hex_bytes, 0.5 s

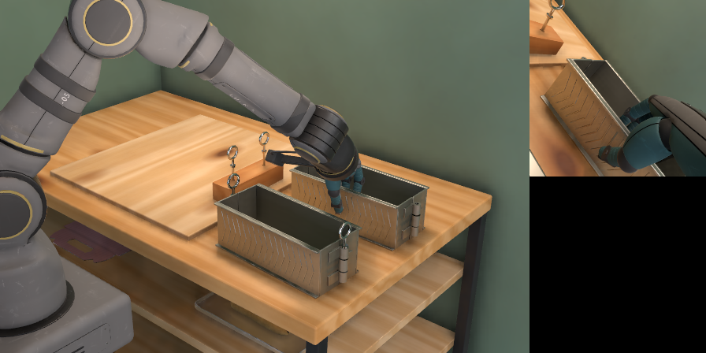R 124 553 1065, 5 99 15, 50 -16 85, 13, tips 14 26 104, 18 53 105, 3 51 104. Base. Camera 600, 0 43 90, 100 0 0

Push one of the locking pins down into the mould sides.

80288B5CA7F97E78AB8FF7F37C97FD80082C7F97FF83E801800800800
